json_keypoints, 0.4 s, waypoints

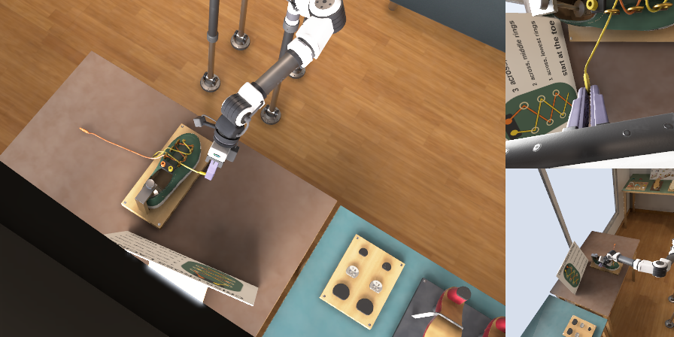R 841 238 175, 56 -2 -83, -82 -14 -56, 5. Base. Camera 1322 504 1699, -34 -10 -93, -48 87 8
{"arm": {"points": [773.3, 240.9, 274.3, 851.3, 240.2, 182.2, 830.6, 236.6, 168.2]}, "base": [0.0, 0.0, 0.000]}

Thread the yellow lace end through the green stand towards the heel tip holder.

{"arm": {"points": [764.5, 298.6, 341.3, 853.7, 313.9, 261.9, 840.8, 306.5, 248.5]}}
